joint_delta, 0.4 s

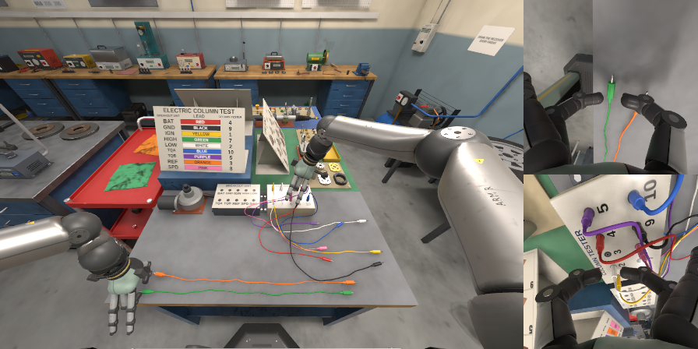R joints 94 25 -112 67 -59 22 -30, 665 -141 113, 4 28 -96, -97 23 3, 23, tips 0 -21 129, 23 103 129, 0 20 131, -23 103 129. L joints 90 83 -121 129 -69 -14 -47, 284 386 27, -11 -2 -99, 99 1 -11, 22, tips 0 23 130, 23 -102 129, 0 -17 131, -23 -103 129. Torso joints 858. Base. Head 0 44. Camera 139 3 688, 72 0 -70, 0 -100 0

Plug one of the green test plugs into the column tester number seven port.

R535621555697529485460499t500499500i500500500m500500500r500500500 L498504499500505497495497t500497499i500499500m500501499r500500500 B500500500 E499500
